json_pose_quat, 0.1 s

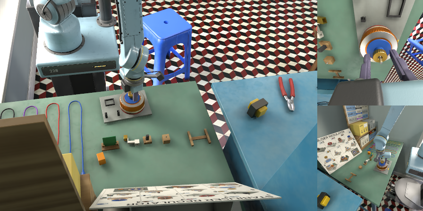R 395 244 80, 0 0 -100, -95 -31 0, 42. Base. Camera 1067 154 875, -61 16 -78, 20 98 5
{"arm": {"position": [0.395, 0.244, 0.080], "rotation": [0.002, -0.808, 0.589, 0.001], "gripper": 0.042}, "base": [0.000, 0.000, 0.000]}

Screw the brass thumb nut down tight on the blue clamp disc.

{"arm": {"position": [0.390, 0.253, 0.080], "rotation": [0.002, -0.927, 0.376, 0.001]}}
